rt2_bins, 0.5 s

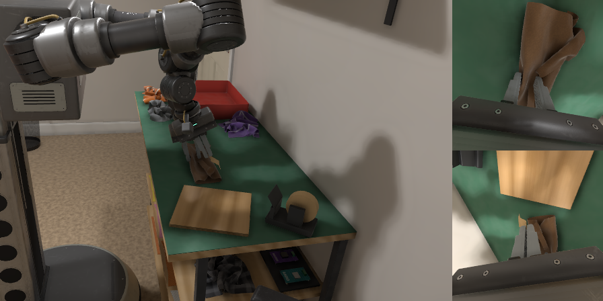R 463 -187 116, 42 -1 -91, -90 3 -42, 1. L 458 -34 27, 23 -1 -97, 97 -2 23, 25. Base. Camera 212 -1134 608, 28 85 -44, 96 -27 8

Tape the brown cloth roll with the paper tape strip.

0 128 128 128 128 128 128 255 125 128 128 127 112 128 204 128 128 128
